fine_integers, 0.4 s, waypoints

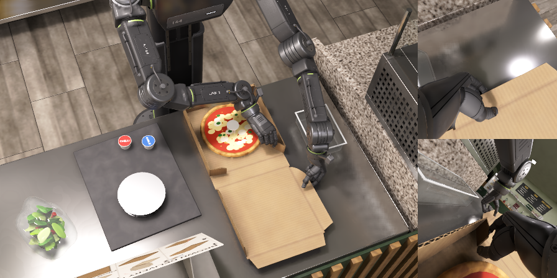R 515 122 29, 35 12 -93, 88 31 37, 14, tips 13 21 104, 13 59 105, 5 36 62, -9 34 55, -18 33 50. L 704 173 23, 36 -66 -66, -1 -71 71, 14, tips 13 -21 105, 13 -58 106, 5 -37 62, -8 -34 55, -18 -33 50. Base. Camera 1406 -475 1736, -48 20 -85, 36 93 2
51534,12212,2907,16693,23481,4475,1352,1259,2134,10444,1256,5884,10526,538,3606,6177,-854,3387,5543,-1812,3297,4974,70429,17273,2296,23227,1617,4366,1387,1281,-2119,10450,1268,-5844,10563,539,-3687,6244,-841,-3382,5541,-1801,-3317,4964,0,0,0

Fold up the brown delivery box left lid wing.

50266,14115,2938,16281,23821,4536,1326,1259,2067,10488,1263,5680,10516,534,3611,6216,-861,3387,5461,-1787,3300,4979,70440,17274,2301,23273,1623,4404,1293,1216,-2047,10473,1270,-5744,10556,533,-3686,6251,-847,-3396,5553,-1752,-3323,4883,-3,21,0
